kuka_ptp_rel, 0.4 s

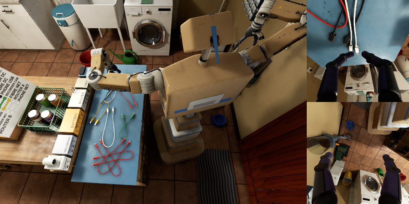R joints 11 132 5 130 -71 42 45, 227 -439 293, 0 0 -100, 0 100 0, 126, tips 0 -74 146, 0 74 147. L joints 64 68 -63 86 -75 -6 -11, 425 470 70, 26 -13 -96, 41 91 -1, 19, tips 0 18 146, 0 -18 146. Torso joints 595. Base. Camera -453 344 1077, 47 -9 -88, -24 -97 -3

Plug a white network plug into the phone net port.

R: PTP_REL {A1 0.13, A2 -0.02, A3 -0.03, A4 0.09, A5 -0.03, A6 0.02, A7 0.02}
L: PTP_REL {A1 -2.65, A2 -5.65, A3 -1.49, A4 -5.42, A5 4.96, A6 -3.50, A7 0.66}
L: GRIP(5.1)
L: SET_thumb({thumb_x 0.0, thumb_y -2.2, thumb_z 2.6})
L: SET_index({index_x 0.0, index_y -0.5, index_z 3.4})
